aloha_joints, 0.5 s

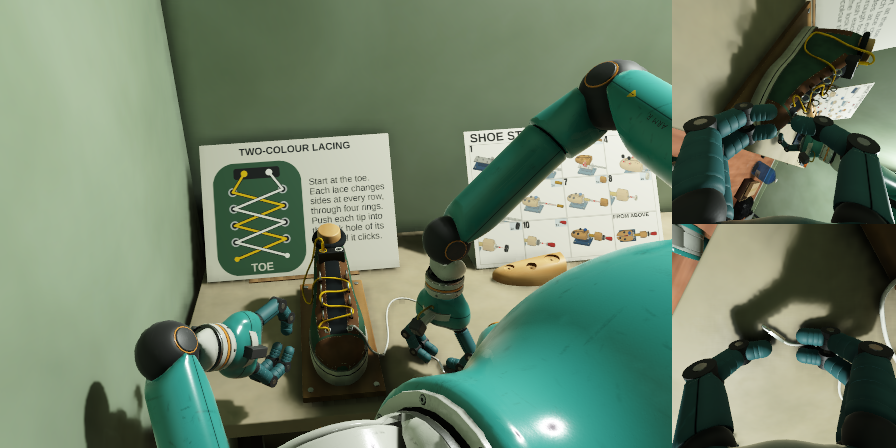R joints 109 50 -120 107 94 -47 52, 427 -158 -1, 1 0 -100, 93 36 1, 23, tips 0 -21 129, 12 20 130, -12 20 130. L joints 31 8 8 108 57 -89 140, 502 80 100, 37 -78 -50, 27 -42 86, 13, tips 0 16 130, 12 -15 131, -12 -15 131. Torso joints 471. Base. Camera -125 320 613, 79 -42 -44, -49 -87 -5
[0.545, 0.143, 0.140, 1.894, 0.990, -1.551, 2.446, 0.10, 0.000, 0.016, 0.130, 0.012, -0.015, 0.131, -0.012, -0.015, 0.131, 1.902, 0.874, -2.101, 1.871, 1.638, -0.819, 0.908, 0.19, 0.000, -0.021, 0.129, 0.012, 0.020, 0.130, -0.012, 0.020, 0.130, 0.471, 0.000, 0.000, 0.000]

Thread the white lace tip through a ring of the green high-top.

[0.547, 0.143, 0.140, 1.894, 0.990, -1.551, 2.447, 0.10, 0.000, 0.016, 0.130, 0.012, -0.015, 0.131, -0.012, -0.014, 0.131, 1.900, 0.872, -2.103, 1.870, 1.635, -0.816, 0.911, 0.09, 0.000, -0.016, 0.129, 0.012, 0.012, 0.131, -0.012, 0.011, 0.131, 0.471, 0.000, 0.000, 0.000]
